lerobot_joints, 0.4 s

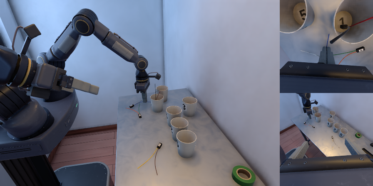R joints 36 -17 -6 120 40 63 63, 346 -311 332, 61 50 -62, 73 -66 18, 110. L joints -34 66 -41 82 25 45 152, 547 100 34, 2 -1 -100, -38 -92 0, 1. Torso joints 535. Camera 484 -724 511, 4 89 -46, 99 -10 -9
{"right_j1.pos": 36.4, "right_j2.pos": -16.6, "right_j3.pos": -6.0, "right_j4.pos": 120.3, "right_j5.pos": 40.4, "right_j6.pos": 63.3, "right_j7.pos": 63.1, "right_grip.pos": 100, "left_j1.pos": -34.3, "left_j2.pos": 66.1, "left_j3.pos": -40.7, "left_j4.pos": 81.9, "left_j5.pos": 25.0, "left_j6.pos": 44.9, "left_j7.pos": 152.5, "left_grip.pos": 1, "t1.pos": 534.8}

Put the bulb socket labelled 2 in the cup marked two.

{"right_j1.pos": 36.4, "right_j2.pos": -16.6, "right_j3.pos": -6.0, "right_j4.pos": 120.3, "right_j5.pos": 40.4, "right_j6.pos": 63.3, "right_j7.pos": 63.1, "right_grip.pos": 100, "left_j1.pos": -42.0, "left_j2.pos": 54.7, "left_j3.pos": -42.9, "left_j4.pos": 92.1, "left_j5.pos": 24.7, "left_j6.pos": 40.6, "left_j7.pos": 151.6, "left_grip.pos": 0, "t1.pos": 534.8}
